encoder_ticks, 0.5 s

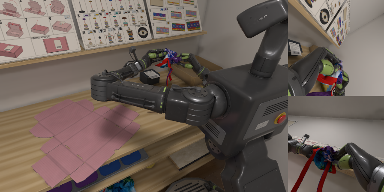R joints 16 16 -22 114 112 -14 -80, 503 -14 1053, 69 72 -13, 10 9 99, 0, tips 15 41 125, 24 50 126, 7 51 126, -10 43 56, -22 42 51. L joints 89 49 -103 93 37 34 146, 525 52 1102, -30 -94 17, -95 30 -1, 0, tips 16 -41 124, 24 -51 125, 6 -49 123, -13 -55 121, -25 -58 109. Torso joints 375. Base. Camera -291 546 1466, 75 -34 -57, -40 -91 2
2225,2229,1802,3344,3319,1894,1139,0,15,41,125,24,50,126,7,51,126,-10,43,56,-22,42,51,3061,2607,877,3106,2472,2433,3706,0,16,-41,124,24,-51,125,6,-49,123,-13,-55,121,-25,-58,109,375,0,0,2048

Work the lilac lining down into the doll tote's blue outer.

2240,2285,1785,3360,3317,1906,1192,0,21,86,97,16,28,114,3,30,111,-10,44,56,-21,41,51,3061,2607,877,3106,2472,2434,3706,0,21,-81,99,17,-29,114,4,-32,113,-13,-55,122,-24,-58,109,375,0,0,2048
